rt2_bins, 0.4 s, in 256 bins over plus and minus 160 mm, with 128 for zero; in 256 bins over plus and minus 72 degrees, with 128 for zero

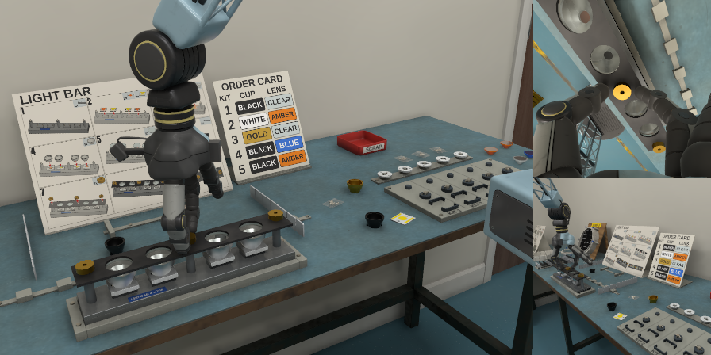R 459 561 907, -1 1 -100, 92 -40 -1, 36, tips 0 -31 176, 30 125 157, 0 29 178, -30 125 157. Base. Camera -289 663 1308, 88 -28 -39, -32 -95 -4

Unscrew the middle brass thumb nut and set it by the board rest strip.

0 128 128 127 128 128 51 194 128 128 128 128 128 128 128 128 128 128 128 128 128 128 128
